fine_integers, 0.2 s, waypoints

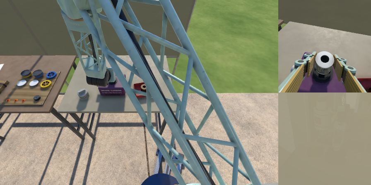R 619 662 183, 70 30 -65, 40 -92 0, 54. Base. Camera 51 235 832, 57 20 -79, 34 -94 0
61940,66166,18268,-26486,-5514,-12273,5413,0,0,0

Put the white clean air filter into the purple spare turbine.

61845,66133,17368,-26507,-5498,-12307,4965,-9,6,-1
